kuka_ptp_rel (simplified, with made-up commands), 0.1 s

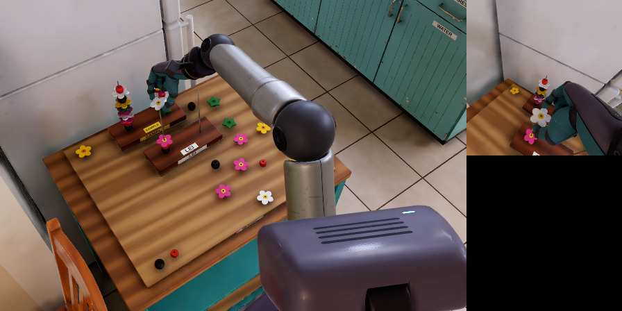R joints 17 31 7 77 38 47 -35, 666 3 255, -3 37 -93, 98 17 4, 21, tips 15 21 124, 15 70 125, 7 44 67, -10 42 59, -22 41 54. Torso joints 665. Base. Camera -91 335 1141, 47 -35 -81, -58 -82 2

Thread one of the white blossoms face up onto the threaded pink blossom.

PTP_REL {A1 0.13, A2 0.31, A3 0.20, A4 0.47, A5 0.28, A6 -0.64, A7 -0.59}
GRIP(6.8)
